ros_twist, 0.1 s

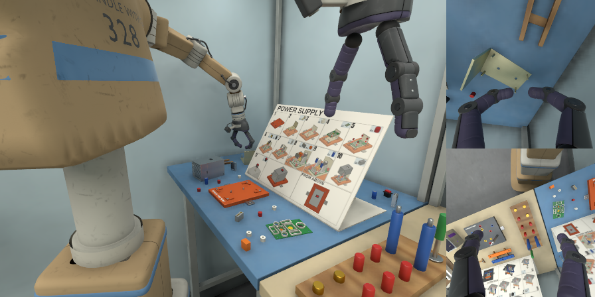R 393 -114 309, 0 0 -100, 0 100 0, 126, tips 0 -74 146, 0 74 147. L 350 651 54, 16 15 -98, -66 75 0, 22, tips 0 20 130, 0 -19 131. Base. Camera 212 -399 350, 4 96 -27, 100 -5 -3

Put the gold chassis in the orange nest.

right_twist: {linear: {x: 0.000, y: 0.000, z: 0.000}, angular: {x: 0.00, y: 0.00, z: 0.00}}
right_gripper: {position: 0.126}
right_thumb: {thumb_x: 0.000, thumb_y: 0.000, thumb_z: 0.000}
right_index: {index_x: 0.000, index_y: 0.000, index_z: 0.000}
left_twist: {linear: {x: 0.069, y: -0.150, z: 0.108}, angular: {x: -0.18, y: 0.43, z: -1.45}}
left_gripper: {position: 0.022}
left_thumb: {thumb_x: 0.000, thumb_y: 0.000, thumb_z: 0.000}
left_index: {index_x: 0.000, index_y: 0.000, index_z: 0.000}
cmd_vel: {linear: {x: 0.000, y: 0.000}, angular: {z: 0.00}}
